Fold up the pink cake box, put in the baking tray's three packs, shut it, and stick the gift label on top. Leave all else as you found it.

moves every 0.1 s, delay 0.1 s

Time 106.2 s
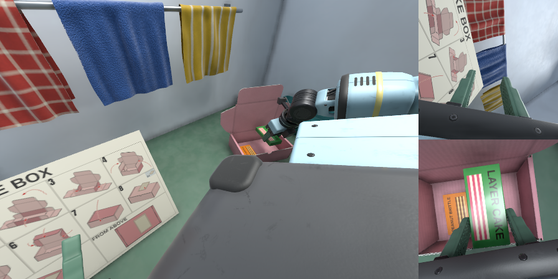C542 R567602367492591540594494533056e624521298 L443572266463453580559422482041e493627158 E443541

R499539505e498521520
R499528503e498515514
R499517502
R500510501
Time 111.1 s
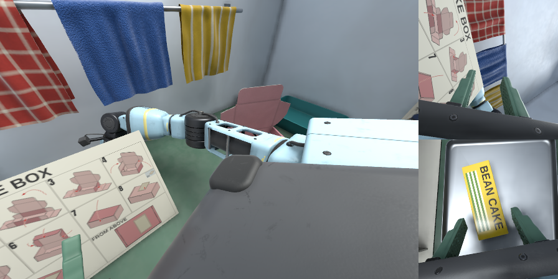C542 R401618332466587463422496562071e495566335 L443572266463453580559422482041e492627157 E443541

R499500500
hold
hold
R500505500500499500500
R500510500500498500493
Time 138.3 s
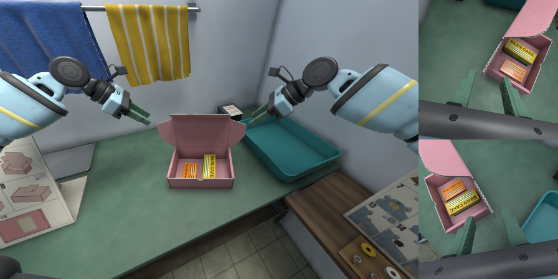C542 R539570356439576522534500594042e608544277 L448571354560576522535500406041e379555279 E507541

R486516506e489503507 L513517505499500500497
R483520508499500500500e486506509 L515520507
R484521508499500500497 L515520507
R483521507 L516521506499500500500
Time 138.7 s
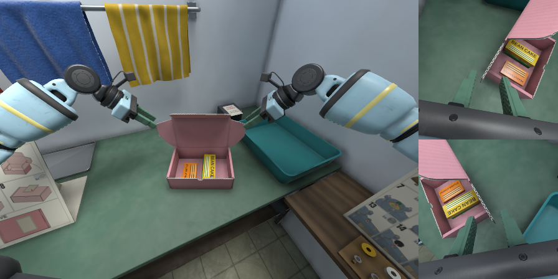C542 R534575358439577521534501594039e604545280 L452577356560577522535499406038e381557281 E507541

R484519506500501500486 L515519506499499500484
R490512503500504500500 L510512503500496500500
R495504499500508500487 L505504498500492500486
R498499493500513499500 L503499493500487500500
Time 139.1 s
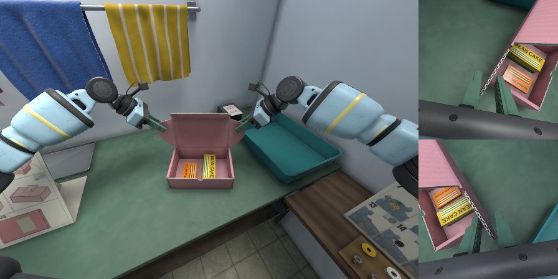C542 R528583360440577522536502593022e600548282 L458584358560577522537498407022e384560283 E507541

R497499490500517499495 L504499490500483500495
R495499489500519500495e514486492 L505499489500482500495
R496499491501519500500 L503499491500482500500
R496499494500515500500 L503499494500485500500
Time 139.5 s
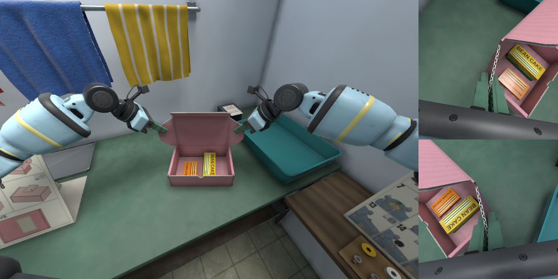C542 R526583357447577535556501583003e605545279 L460584355553577535557498418003e380560280 E507541

R497500496500512501500 L503500496500488500500
R498500497500511500500 L503500498500489500500e499496500
R498499497500511500500 L502499498500489500500
R497499497500513500500 L502499497500486500500
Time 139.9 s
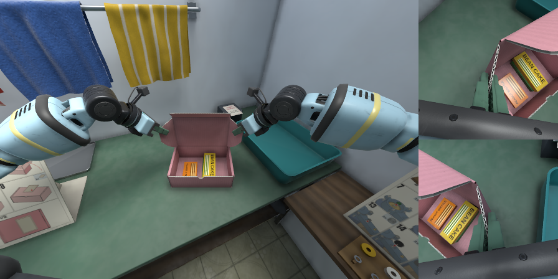C542 R525583355455577545572501570003e607541278 L461584353544577545572499431003e379559279 E507541

R496500497500516500500 L503500496499484500500
R497500497500515500500e495490502 L503500497499485500500
R498499498500512500500 L503500498500488500500
R498499499500510500500 L503500498500490500500
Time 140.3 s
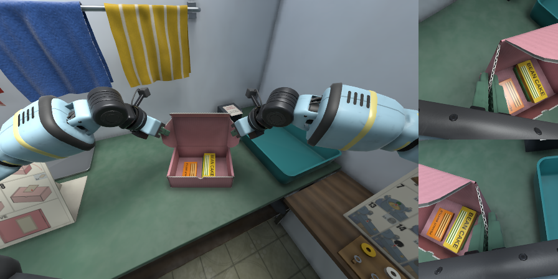C542 R524583354466577553585501553003e605538279 L462584352534578553585499448003e381559281 E507541

R498499498500510500500 L502500498500490500500
R498499498500510500500 L502500498500490500500
R498499499500510500500 L502500499500490500500
R498500499500510500500 L502500499500490500500
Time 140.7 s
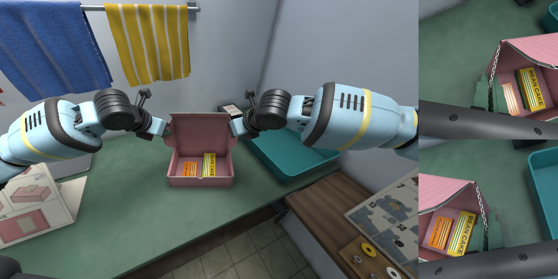C542 R523583353474577558592501540003e602536280 L463584351525578558592499461003e384559283 E507541

R498500499500510499500 L502500499500490500500
R498499499500510499500 L502500499500490500500
R498499499500510500500 L502500499500490500500
R498500499500510500500 L502500499500490500500
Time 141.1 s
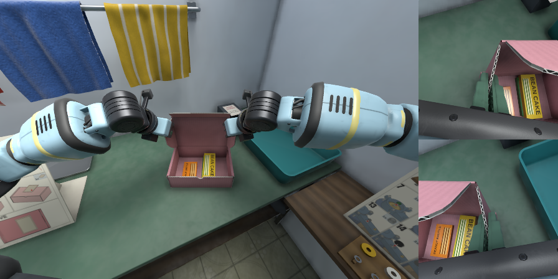C542 R522583352483577561597500526003e599535282 L464584350516578561597499475003e387560286 E507541

R498500499500511500500e487494505 L503500499500489500500e510497508
R497499499500514500500 L503500499500486500500
R496499499500517499500 L504500499500483500500
R496499500500518499500 L504500499500482500500
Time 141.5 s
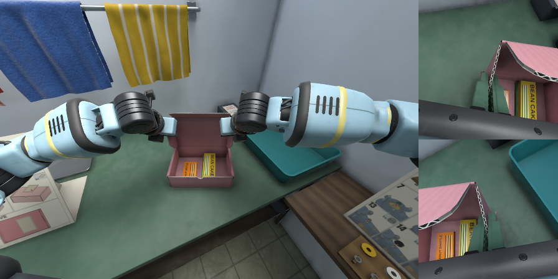C542 R521583352493578563600501509003e593534284 L466584350506578563600499492003e392559290 E507541

R496499500500517499500 L504500499500483501500
R498499500500511500500 L502500500500489501500
hold
hold
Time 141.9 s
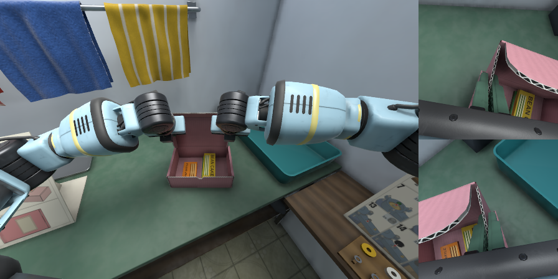C542 R519583352508578562599500487003e585533287 L467584350491578563599500514003e400560294 E507541

hold
R501502494507500499500 L499503494507500500500
R501505489515500499500 L499505489514500500500
R501507486518500500500e508504498 L499507486517499501500
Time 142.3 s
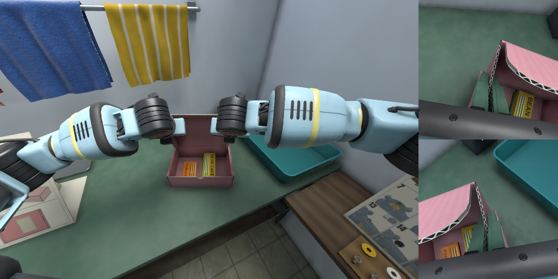C542 R519583350508573568599501487003e585533286 L467585348491573568599499514003e400561294 E507541

R501507486517501500500e505504499 L499507487517499501500
R501508487517501500500 L499509488517500500500
R500510488517500499500 L499510488517500500500
R500511488517500499500 L499511488517499500500e497512494
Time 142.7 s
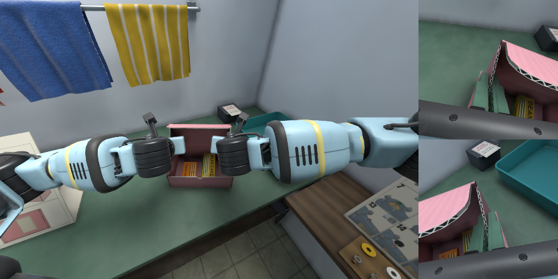C542 R519586345508553585599505488003e588536286 L467588343491553584599496513004e396566290 E507541

R500511488517501500500 L499511489517499500500
R500513489516501500500 L499512490517499501500
R500514490516500500500e490519503 L499513490517499501500
R500515492517500500500e488520503 L499513492517500500500
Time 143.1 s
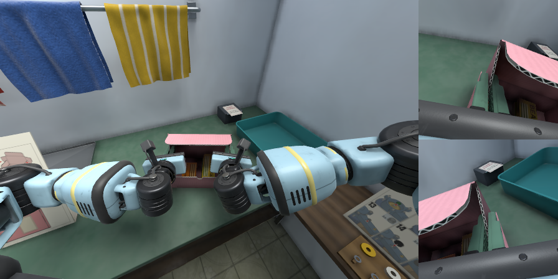C542 R519591341508529595599508489003e586544288 L467592338490529595599493512003e395572288 E507541

R500515493517501500500e486521503 L499514493516500500500
R500516493516501500500 L499514494516499500500
R500515494515500500500 L500513495515499500500
R501511497509500500500e495520499 L500509497510499500500
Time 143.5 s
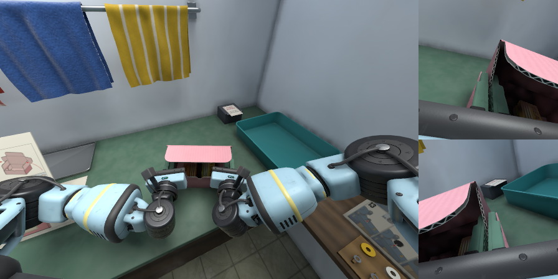C542 R519596337508503600599511492003e580553289 L467598335491504599599490510003e396580285 E507541

hold
hold
L500500500499500500500
R500502501498501500519
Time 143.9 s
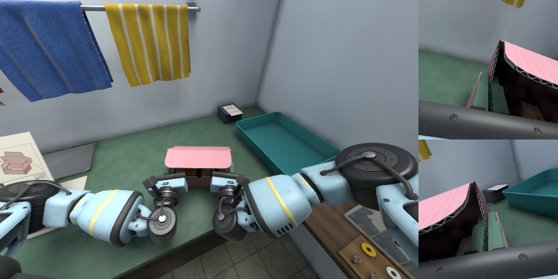C542 R519597337508497600599511492003e579557288 L467599335491498600599489509003e397583284 E507541

hold
R500502500499500500500
R500501500
R500501497499500500500
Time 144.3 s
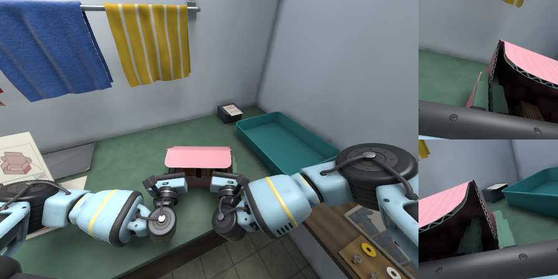C542 R519598337508498600599511492022e579557288 L467599334491498600599489509003e397582284 E507541

R498500480494500500500e508510496
R499499465489500499500
R513497470487497492500
R527495485486493485500
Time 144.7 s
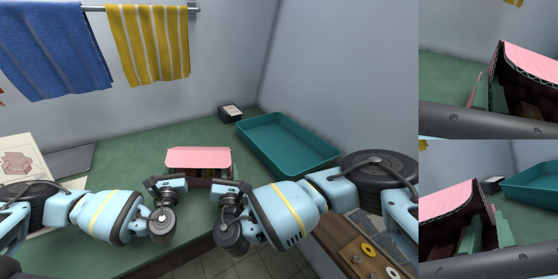C542 R519598327507509599599509492022e582560287 L467600335491498600599489509003e397583284 E507541

R538493497485491480500e546456488
R539490501484489478509e547447482
R526481499482487478500e538439479
R509473495480486480517e525437477 Le501501500
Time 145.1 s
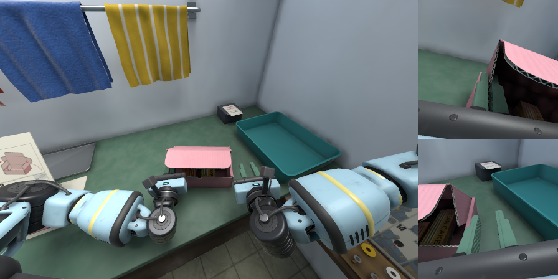C542 R534594325499530595597479508031e600543282 L467599334491498600599489509003e397582284 E507541

R496466492479485483500e514436476
R489465490478485484509e508442476
R483468493478484484500e498451480
R477476497479482485507e490465489
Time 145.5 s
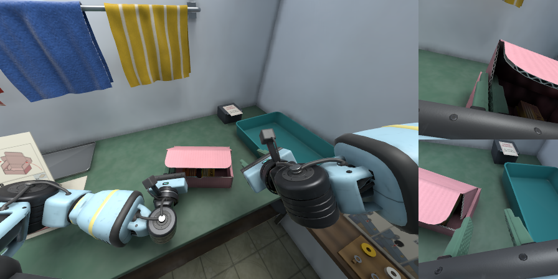C542 R532579321490559580584461539050e607517272 L467599335491498600599489509003e397583284 E507541

R469487504481480486500e480476500
R463496510483478487506e471487510
R458503514484476488500e464496517
R456506516484476488506
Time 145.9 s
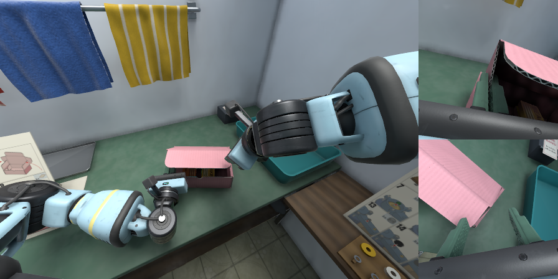C542 R518574324483580557558461572063e599506271 L467599335491498600599489509003e397583284 E507541

R456507516485475488500
R456506516485475489505
R459506515486476489500
R462505514487478490500
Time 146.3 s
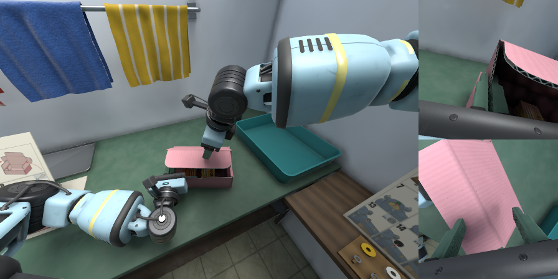C542 R498577331482594530521474594074e580511281 L467600335491498600599489509003e397583284 E507541

R474503509491485493500
R489501504
R499500502500499500500
hold
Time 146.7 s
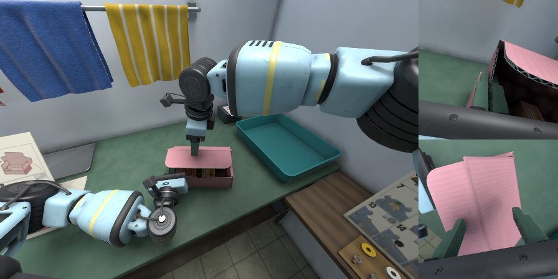C542 R489578333486598517502483599074e564518286 L467600335491498600599489509003e397583284 E507541

L500500500500499500519
hold
hold
hold
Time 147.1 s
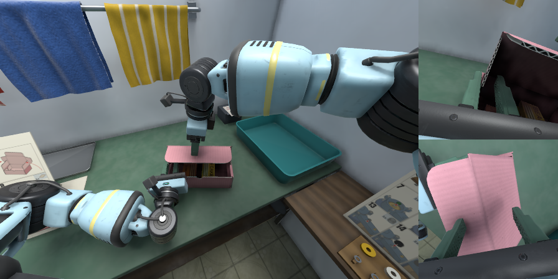C542 R489578334486597517502483599074e564518286 L467600334490498599599490510022e398583284 E507541

hold
L501500489496500500500
L502500473492500500500e498510493
L496500469492499503500e496515488
L488500475493496507500e494515486
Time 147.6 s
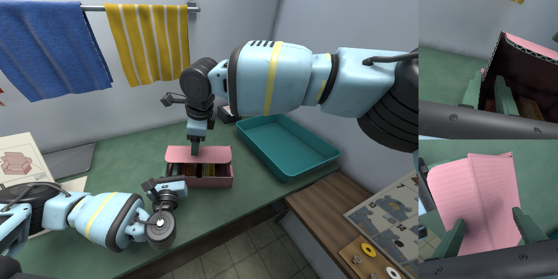C542 R489578334486597517502483599074e564518286 L468600327490506599599491510022e397586281 E507541

L478500488495494512500e490510485
L469499499497492517500e484506483
L470499506496494519500e482503483
L478499510494499519496e482497487
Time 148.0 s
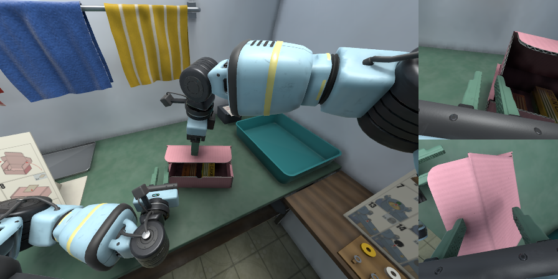C542 R489578334486597517502483599074e564518286 L459599323481510598598508518022e393589276 E507541

L487499515489505518500
L494500519485509518497
L499499520484511517500
L501499519484512516500
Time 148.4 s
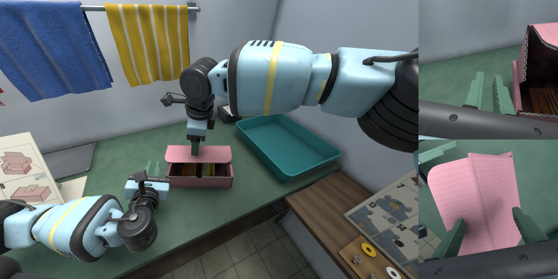C542 R490578334486597517502483599074e564518286 L453599329483520596592537509015e385584273 E507541

L501500516484512514500
L501500513486511511495
L503500510487513509500
L505500508487515509500e489476500
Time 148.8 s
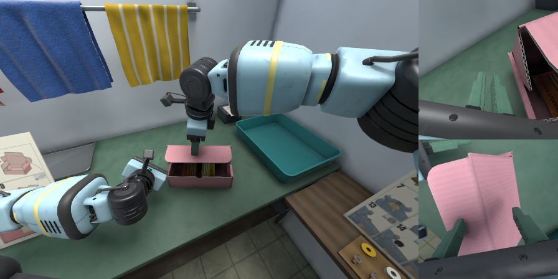C542 R489578334486597517502483599074e564518286 L453599336493539592582555483010e380574274 E507541

L506501505486518508500
L507502503485520507497
L508503500484523506500
L510503497483526505495
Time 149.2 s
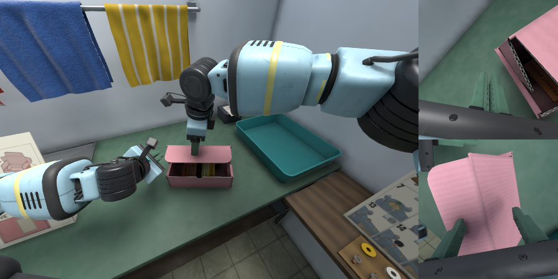C542 R489578334486597517502483599074e564518286 L455600338510557581566557452005e376565273 E507541

L510503495483528504500
L510503494483528503500
L509504494485524502500
L508505495488519502500
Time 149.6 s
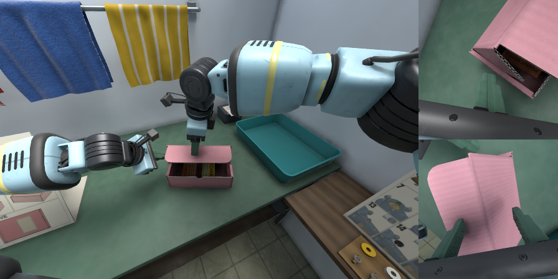C542 R489578334486597517502483599074e564518286 L460601337534576556537544418000e372557271 E507541

L508508496492512502500
L507511498496506501500
L505512499
L502512499500501500500e501501501
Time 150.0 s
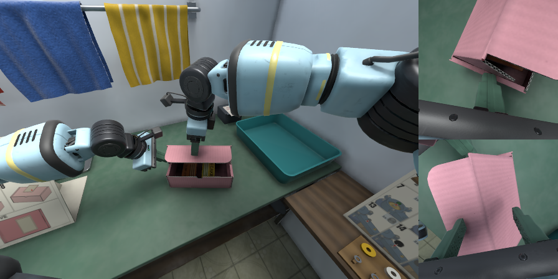C542 R489578334486597517502483599074e564518286 L463604335541583538519534408000e374556274 E507541

L501512499
L500511500
L500509500
hold
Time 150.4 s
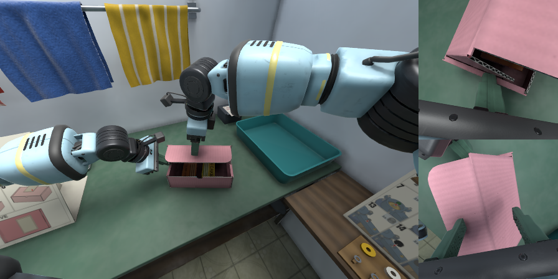C542 R490578334486597517502483598074e564518286 L464608335542582538518534408000e375557275 E507541

hold
R499503499499500500500
R498505497498500500500
R497508497498500500500
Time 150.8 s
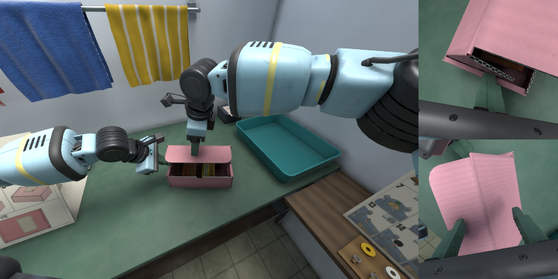C542 R489579333486598516502484599074e564518287 L464608335543582539518534408000e374557274 E507541

R498510499498500500500e497503501
R499513500e498503501
R500514501500500500495
R500515504503500500500
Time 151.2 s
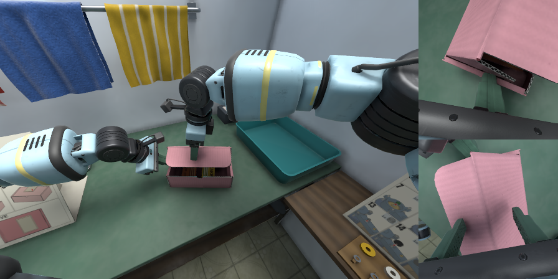C542 R489583332486598514502486599074e563520287 L464608335543582539518534408000e374557275 E507541

R500514506506501500491
R500512506510502500500
R500509507513502500480
R500508506514502500500
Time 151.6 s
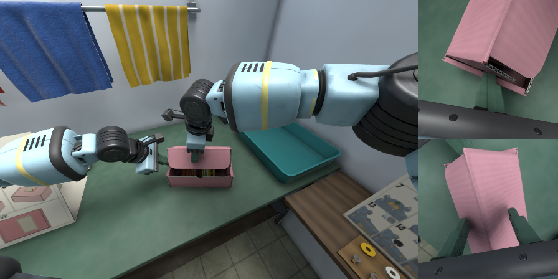C542 R489588334486596524504476597056e564521287 L464608336543582539518534408000e374557275 E507541

R500508506514502500493e500489496
R501511502516502500500e496486495
R501514498517502500500e493487495
R501515495514502500500
